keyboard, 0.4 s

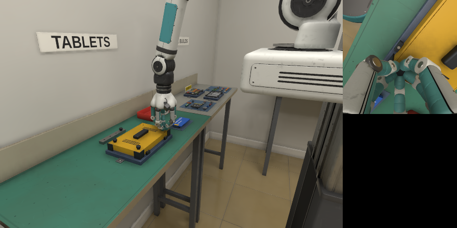R -28 343 770, 0 100 0, -70 0 71, 9, tips 0 -13 144, 12 -5 146, 7 11 146, -8 10 145, -11 -4 145. Base. Camera 401, 0 35 94, 100 -1 0

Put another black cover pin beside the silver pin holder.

> a1 r8 z14 thumb 0 3 -3 index -4 1 -5 middle -2 -3 -5 ring 3 -3 -5 little 4 1 -5
